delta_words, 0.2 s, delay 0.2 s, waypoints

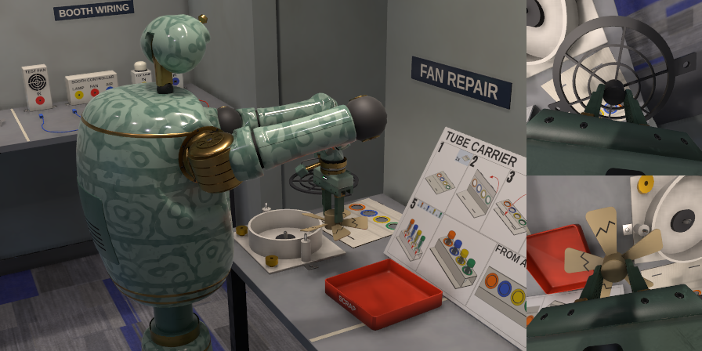R 148 747 1661, -1 100 1, -49 -1 87, 40. L 153 773 2022, 0 100 0, 16 0 99, 34. Base. Camera 911, -1 36 93, 100 4 0

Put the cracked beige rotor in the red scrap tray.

R right 71 down 1 near 97 tipnear 1 cw 9 close 39 L right 0 ccw 1 close 10 B500500500
